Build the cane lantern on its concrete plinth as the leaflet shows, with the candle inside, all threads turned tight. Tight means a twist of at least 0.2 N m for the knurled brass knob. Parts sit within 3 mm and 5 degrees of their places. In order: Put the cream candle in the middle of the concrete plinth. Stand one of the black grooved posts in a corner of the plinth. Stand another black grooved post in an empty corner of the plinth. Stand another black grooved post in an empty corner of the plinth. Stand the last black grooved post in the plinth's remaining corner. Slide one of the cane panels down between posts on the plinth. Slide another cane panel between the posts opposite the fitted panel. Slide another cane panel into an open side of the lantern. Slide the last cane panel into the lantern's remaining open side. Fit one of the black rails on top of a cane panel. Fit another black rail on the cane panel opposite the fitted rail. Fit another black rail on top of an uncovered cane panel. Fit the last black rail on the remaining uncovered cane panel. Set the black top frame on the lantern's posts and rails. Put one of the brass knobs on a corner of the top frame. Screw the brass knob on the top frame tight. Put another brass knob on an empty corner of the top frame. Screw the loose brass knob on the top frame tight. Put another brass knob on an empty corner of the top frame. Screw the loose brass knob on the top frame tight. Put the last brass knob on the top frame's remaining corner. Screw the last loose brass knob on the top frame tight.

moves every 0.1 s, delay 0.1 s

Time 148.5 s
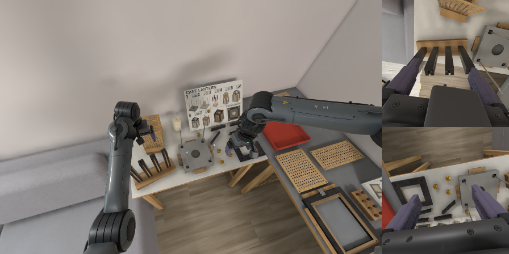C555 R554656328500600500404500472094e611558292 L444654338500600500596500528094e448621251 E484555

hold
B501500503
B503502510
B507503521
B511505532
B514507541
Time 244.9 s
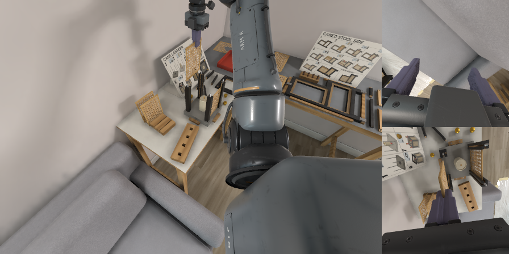C554 R508592436500600500582500443003e530522361 L381657215500600500507500600094e464624189 E414555

hold
R500500500
hold
hold
R500502500
R500505500
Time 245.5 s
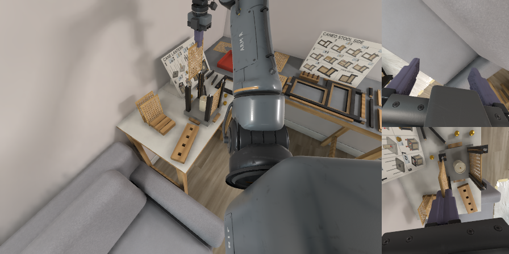C554 R510593437500600500583500444003e530522361 L381657215500600500507500600094e464624189 E414555

R500506500
R499506500
R499506500
R500505500
R500505500
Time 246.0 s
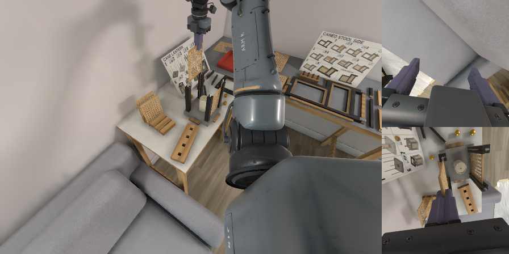C554 R510596437500600500583500444003e532524362 L381657215500600500507500600094e464624189 E414555

R500505500
R500506500
R500506500
R500506500
R500505500
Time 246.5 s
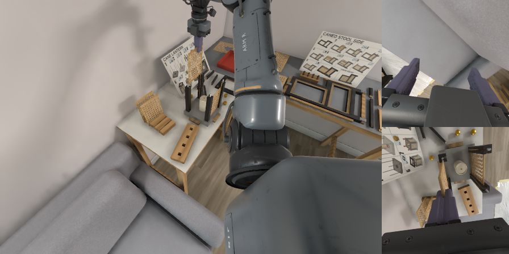C554 R510599437500600500583500444003e533525363 L381657215500600500507500600094e464624189 E414555

R500505500
R500506500
R500506500
R500505500
R500505500
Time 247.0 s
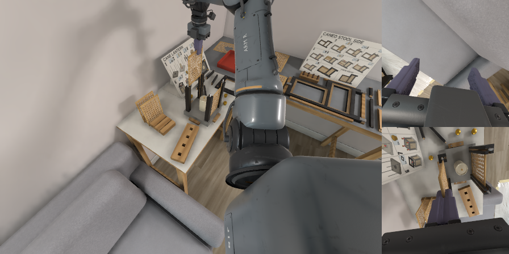C554 R510603437500600500583500444003e534526363 L381657215500600500507500600094e464624189 E414555

R500505500
hold
R500501500
hold
hold
R500510500
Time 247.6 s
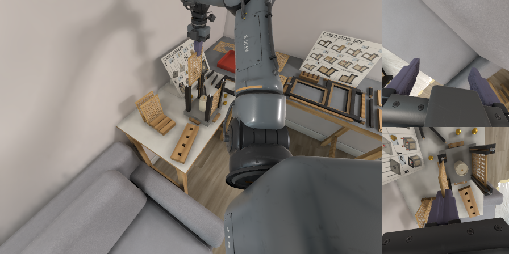C554 R510604437500600500583500444003e535527364 L381657215500600500507500600094e464624189 E414555

R500522500
R501534500
R500542501
R500547500
R500547500
